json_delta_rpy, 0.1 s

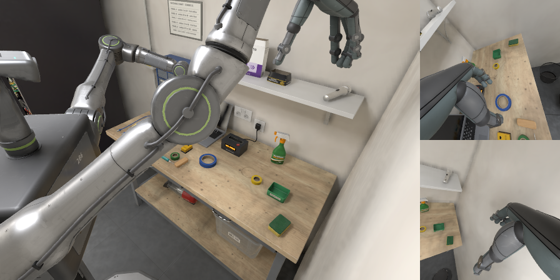R 710 23 821, 0 0 -100, 100 0 0, 114, tips 18 -13 147, 25 124 148, 5 125 149, -15 125 145, -33 123 122. L 493 571 366, -15 1 -99, -93 33 14, 84, tips 18 -4 148, 28 -106 149, 7 -107 149, -12 -47 79, -25 -47 71. Camera 439 -444 957, 10 80 -59, 99 -11 2

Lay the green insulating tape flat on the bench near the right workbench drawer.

{"left": {"position": {"x": -6.8, "y": 5.2, "z": -22.3}, "rotation": {"roll": -0.5, "pitch": -0.5, "yaw": 0.4}}}
